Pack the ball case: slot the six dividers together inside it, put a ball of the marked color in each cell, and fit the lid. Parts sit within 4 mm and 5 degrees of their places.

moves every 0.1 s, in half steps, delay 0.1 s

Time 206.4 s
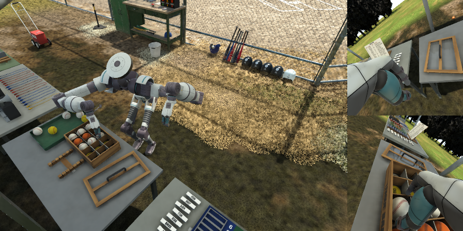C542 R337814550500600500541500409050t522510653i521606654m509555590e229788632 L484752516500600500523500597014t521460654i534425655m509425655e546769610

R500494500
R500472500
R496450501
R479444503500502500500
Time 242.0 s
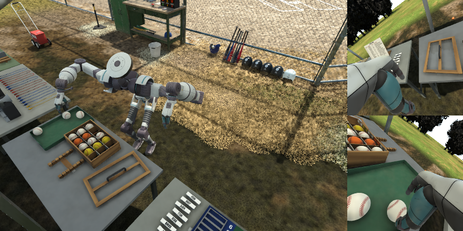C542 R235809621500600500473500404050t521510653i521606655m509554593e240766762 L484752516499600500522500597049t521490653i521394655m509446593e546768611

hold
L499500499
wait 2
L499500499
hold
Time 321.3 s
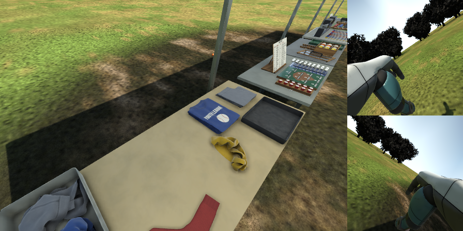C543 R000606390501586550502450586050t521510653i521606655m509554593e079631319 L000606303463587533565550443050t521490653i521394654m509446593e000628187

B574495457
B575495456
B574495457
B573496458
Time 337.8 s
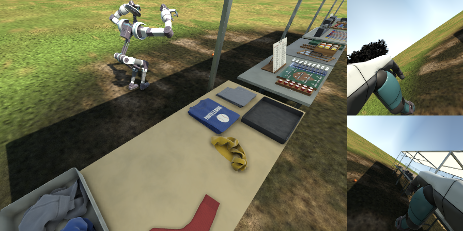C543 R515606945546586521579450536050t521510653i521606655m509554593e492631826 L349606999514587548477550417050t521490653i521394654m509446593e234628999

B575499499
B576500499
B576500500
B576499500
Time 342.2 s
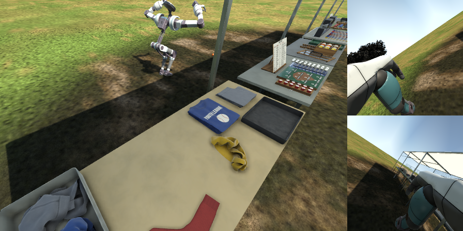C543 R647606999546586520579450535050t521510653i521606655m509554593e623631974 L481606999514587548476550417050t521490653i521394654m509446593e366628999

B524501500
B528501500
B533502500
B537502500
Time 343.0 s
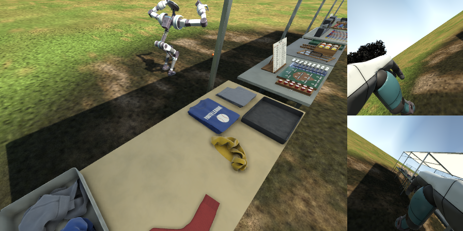C543 R666606999546586520579450535050t521510653i521606655m509554593e642631998 L501606999514587548476550417050t521490653i521394654m509446593e385628999

B554503500
B557502500
B560503500
B562503500
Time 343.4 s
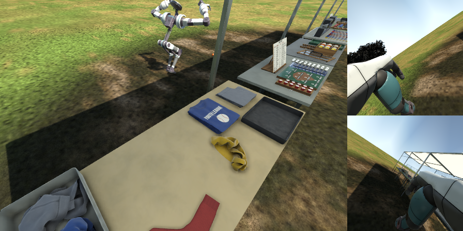C543 R681606999546587520579450535050t521510653i521606655m509554593e657631999 L516606999514587548476550417050t521490653i521394654m509446593e400628999

B564503499
B566503500
B569504500
B571504500
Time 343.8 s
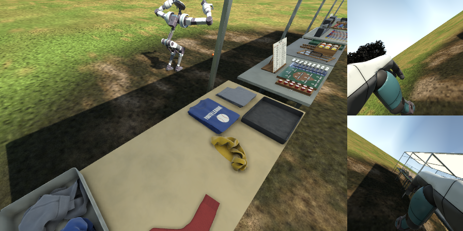C543 R699606999546586520579450535050t521510653i521606655m509554593e675631999 L534606999514587548476550417050t521490653i521394654m509446593e418628999

B572503500
B573503500
B574504500
B574504500
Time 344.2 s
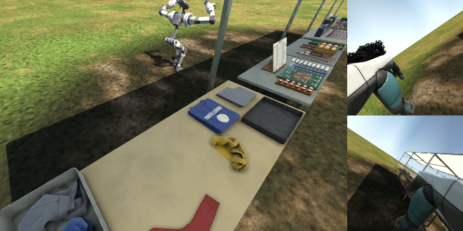C543 R719606999546587520579450535050t521510653i521606655m509554593e695631999 L554606999514587548476550417050t521490653i521394654m509446593e438628999

B575504500
B575504500
B575504499
B575503499
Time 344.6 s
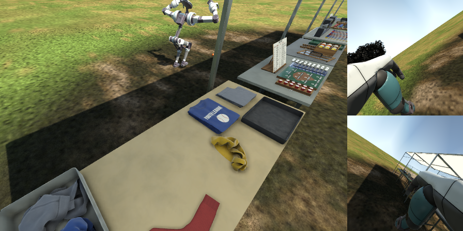C543 R739606999546587520579450535050t521510653i521606655m509554593e715631999 L574606999514587548476550417050t521490653i521394654m509446593e459628999

B575503500
B574504501
B573504500
B572504500
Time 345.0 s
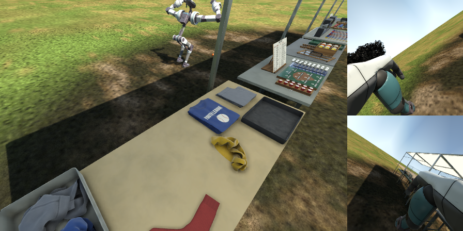C543 R759606999546587520579450535050t521510653i521606655m509554593e735631999 L594606999514587548476550417050t521490653i521394654m509446593e479628999

B570504500
B568503500
B566503499
B564503500
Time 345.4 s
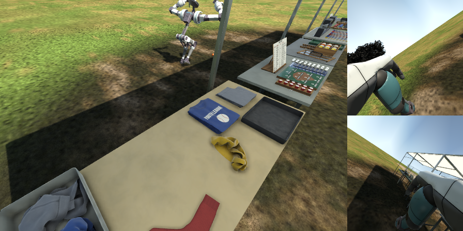C543 R778606999546587520579450535050t521510653i521606655m509554593e754631999 L613606999514587548476550417050t521490653i521394654m509446593e498628999

B562503500
B559503500
B556503500
B553503500
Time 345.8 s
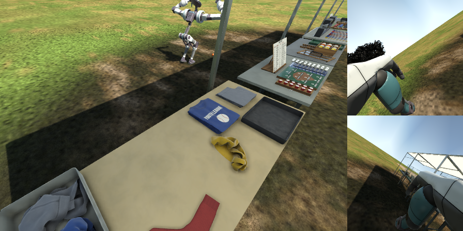C543 R794606999546587520579450535050t521510653i521606655m509554593e770631999 L629607999514587548476550417050t521490653i521394654m509446593e514628999

B550503500
B547502500
B544502500
B540502500
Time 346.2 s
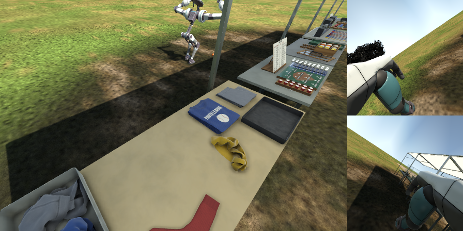C543 R807606999546587520579450535050t521510653i521606655m509554593e783631999 L642607999514587548476550417050t521490653i521394654m509446593e527628999

B536502500
B532501500
B528501500
B524501500
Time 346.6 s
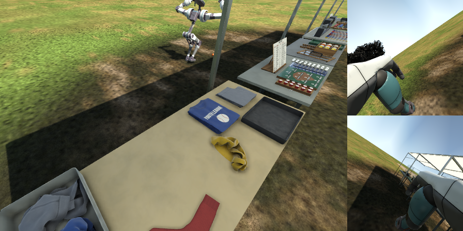C543 R816606999546587520579450535050t521510653i521606655m509554593e792631999 L651607999514587548476550417050t521490653i521394654m509446593e536628999

B520501500
B515501500
B511501500
B507501500
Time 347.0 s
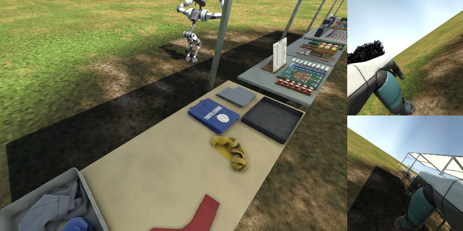C543 R821606999546587520579450535050t521510653i521606655m509554593e796631999 L656607999514587548476550417050t521490653i521394654m509446593e540628999

hold
hold
hold
hold
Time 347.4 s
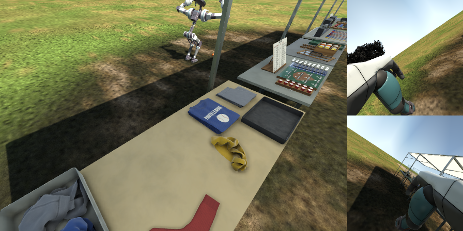C543 R821606999546587520579450535050t521510653i521606655m509554593e796631999 L656606999514587548476550417050t521490653i521394654m509446593e540628999

hold
hold
R500502500 L500504500
R500510500e505516507 L500510500e505520507
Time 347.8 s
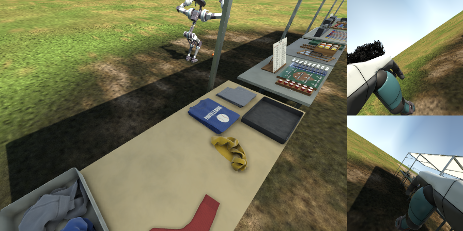C543 R821606999546587520579450535050t521510653i521606655m509554593e796631999 L656607999514587548476550417050t521490653i521394654m509446593e540629999

R502522501e508534512 L502520501e512536513
R502534504e511544515 L505534504e514548514
R502540504e511552515 L503540503e514556514
R502548501e511560515 L502548501499500502500e514564514
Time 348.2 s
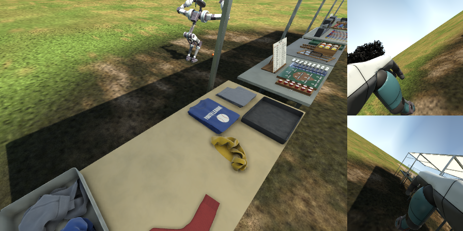C543 R821613999546587520579450535050t521510653i521606655m509554593e798640999 L656613999514587548476550417050t521490653i521394654m509446593e543638999

R502554501e511562512 L500556500e512566513
R502558501499500502500e509562511 L502560501e509568511
R502554501e509558511 L502554501e509564511
R500546500e511556512 L502546501e512560513
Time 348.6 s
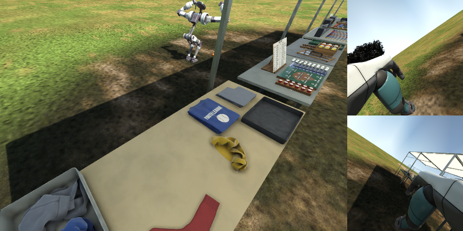C543 R821626999545587520580451535050t521510653i521606655m509554593e800654999 L656626999514587547475549417050t521490653i521394654m509446593e545653999

R500546500e511556512 L500546500e512560513
R499546502e511556512 L500546500e512560513
R499546502e511556515 L500544500e514560514
R500542500e511556515 L500544500e515558516
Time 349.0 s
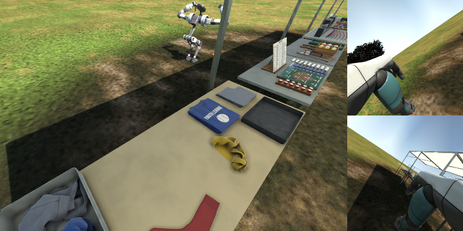C543 R821636999545587520580451535050t521510653i521606655m509554593e802666999 L656636999514587547475549417050t521490653i521394654m509446593e547666999

R502544501e511554515 L500544500e514558514
R500542500e511554515 L500542500e515558516
R498542499e511554512 L500544500e514558514
R500544500e509554511 L500546500e512558513
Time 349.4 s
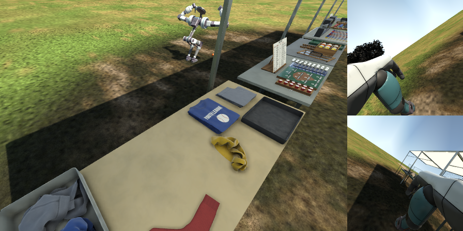C543 R821645999545587520580451535050t521510653i521606655m509554593e804678999 L656646999514587547475549417050t521490653i521394654m509446593e550679999

R500536500498500499500e508544509 L500536500e512548513
R498534499e506540508 L498532499e511544512
R498530499e506538508 L498530499e511540512
R500530500e506536505 L500532500e509540511
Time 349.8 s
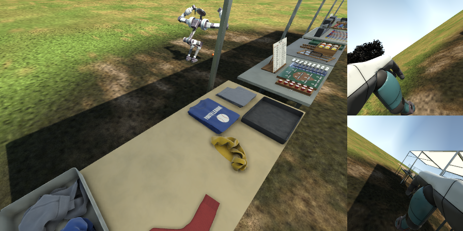C543 R821653999546587520579450535050t521510653i521606655m509554593e806687999 L656653999514587547475549417050t521490653i521394654m509446593e552689999

R498532499e506536505 L498532499e509542511
R497536497e505542504 L498536499500500500500e511548512
R498536499e505542504 L498536499e512552513
R500532500e506538505 L498532499e515546513
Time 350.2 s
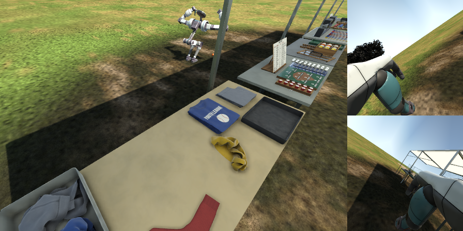C543 R821660999546587520579450535050t521510653i521606655m509554593e807695999 L656661999514587548475550417050t521490653i521394654m509446593e554698999

R498522499500500500500e507534511 L498522499e520540517
R498512499e505522510 L498512499e517530514
Re502508504 Le511516509
hold
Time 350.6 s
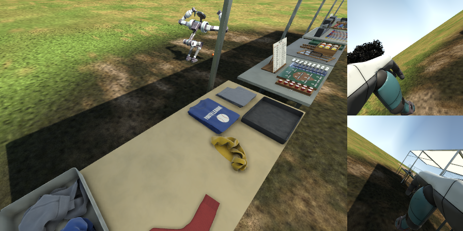C543 R821664999546587520579450535050t521510653i521606655m509554593e808700999 L656664999514587548475550417050t521490653i521394654m509446593e557705999

hold
L500502500
hold
R503512505500498500500
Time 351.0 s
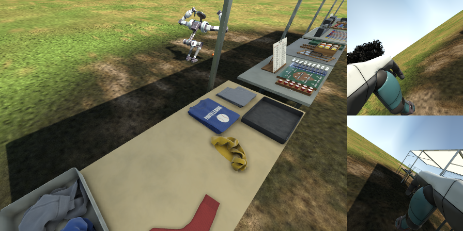C543 R821664999546587520579450535050t521510653i521606655m509554593e808700999 L656664999514587548475550417050t521490653i521394654m509446593e557705999

R513536519499490502500 L500500500
R521560534496482505500
R526578543495476506500
R529590549495474506500
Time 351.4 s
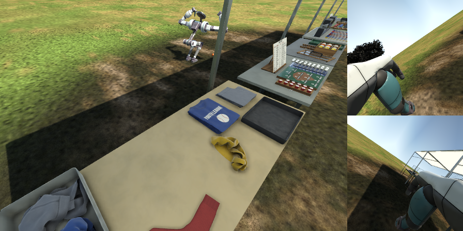C543 R824675999541589522576454546050t521510653i521606655m509554593e803700999 L656664999514587548475550417050t521490653i521394654m509446593e557705999

R531592550495472506500
R529594549494470508500
R528596547495472509500
R526598546496472507500
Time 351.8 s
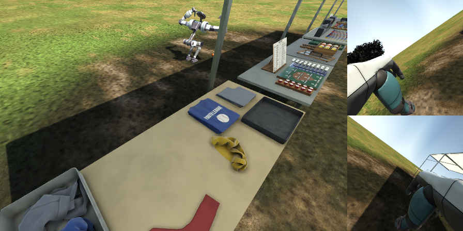C543 R830695999531592524567461563050t521510653i521606655m509554593e799699999 L656664999514587548475550417050t521490653i521394654m509446593e557705999

R521600544495472506500
R519602540495472506500
R516604540495472506500
R514604536495472506500
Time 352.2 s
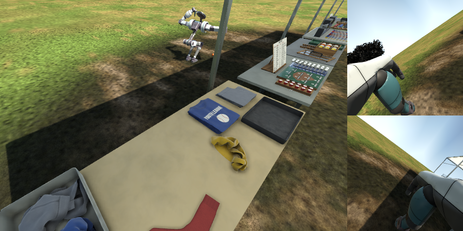C543 R834717999521594525555467577050t521510653i521606655m509554593e799701999 L656664999514587548475550417050t521490653i521394654m509446593e558705999

R510606532496474507500
R505606528496476507500
R502606525495478506500
R496608523493482505500
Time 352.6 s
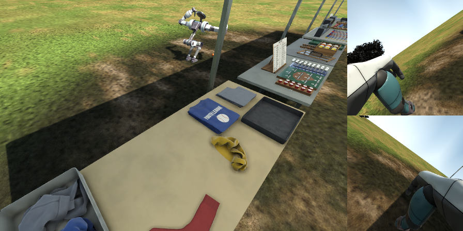C543 R834740999512596524541473587050t521510653i521606655m509554593e801707999 L656664999514587548475550417050t521490653i521394654m509446593e558705999

R492608519492488504500e512530523
R489608517492492504500
R486604514493494502500
R482608509493494502500
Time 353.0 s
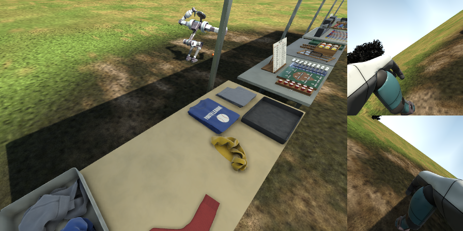C543 R832764999508598519535479591050t521510653i521606655m509554593e803715999 L656664999514587548475550417050t521490653i521394654m509446593e557705999

R480606504493494502500
R476606503493494502500
R473604501493494502500
R469606497493494502500
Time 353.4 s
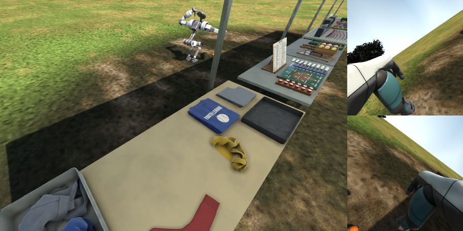C543 R826787999505599514531485594050t521510653i521606655m509554593e804723999 L656664999514587548475550417050t521490653i521394654m509446593e557705999

R468604494494496500500
R467602493494496500500
R467602493493494502500e498534514
R468602494493494502500
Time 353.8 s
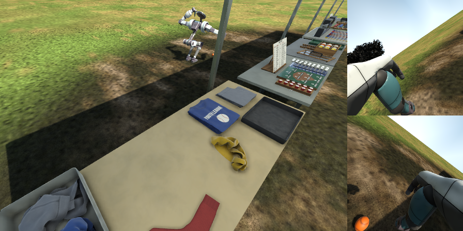C543 R819810999504599510527489596050t521510653i521606655m509554593e803731999 L656664999514587548475550417050t521490653i521394654m509446593e557705999

R468602494493496502500
R467604493493496502500
R468604491493494502500
R467604493494494500500
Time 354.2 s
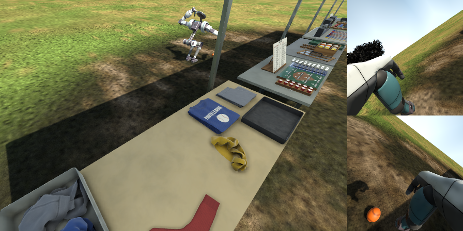C543 R812832999501600505523495597050t521510653i521606655m509554593e801742999 L656664999514587548475550417050t521490653i521394654m509446593e557705999

R467602493494496500500
R467596493493496502500
R473582495496496502500
R483556496497496500500
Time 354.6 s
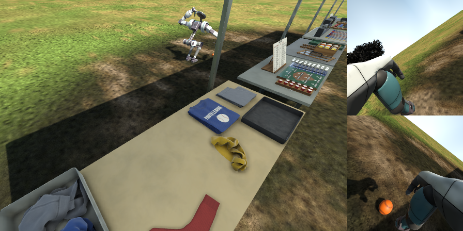C543 R805853999500600501520499598050t521510653i521606655m509554593e798752999 L656664999514587548475550417050t521490653i521394654m509446593e557705999

R493526496
R497504500
R500500500
hold
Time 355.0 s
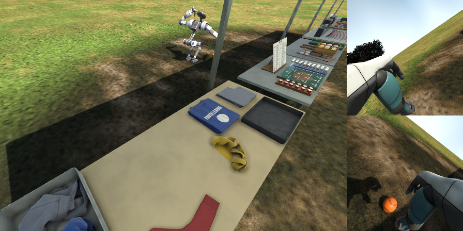C543 R804856999500600500519500598050t521510653i521606655m509554593e797754999 L656664999514587548475550417050t521490653i521394654m509446593e557705999

R500508506t500497500i500503500
R500528516t500495500i500505500
R499548526
R497562531
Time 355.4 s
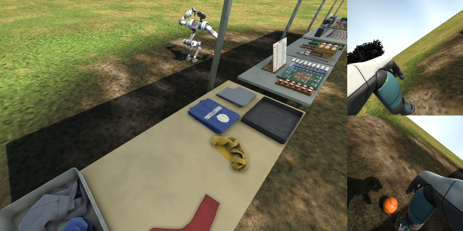C543 R804862999500600500519500598056t521506653i521610655m509554593e797759999 L656664999514587548475550417050t521490653i521394654m509446593e557705999

R497566534
R497568534
R497562531
R498552527
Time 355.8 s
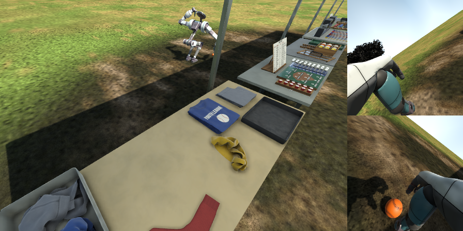C543 R803876999500600500519500598057t521505653i521611655m509554593e793770999 L656664999514587548475550417050t521490653i521394654m509446593e557705999

R500536518
R499518507
R499504502500500500500
hold
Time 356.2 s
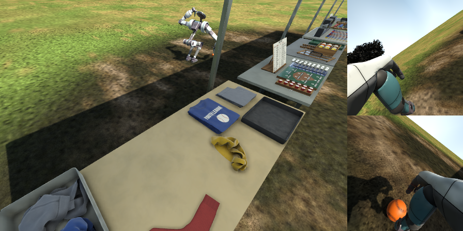C543 R803881999500600500519500598057t521505653i521611655m509554593e792773999 L656664999514587548475550417050t521490653i521394654m509446593e557705999

hold
R502522501e508496515
R503544503e508502528
R503552503e501510527
R500548500
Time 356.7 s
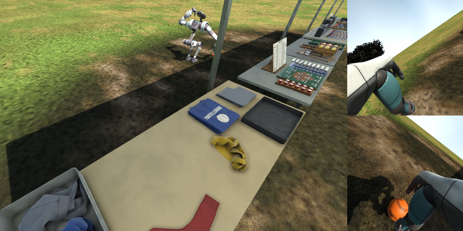C543 R803887999500600500519500598057t521505653i521611655m509554593e793774999 L656664999514587548475550417050t521490653i521394654m509446593e557705999

R500542500
R500536500
R500522500
hold
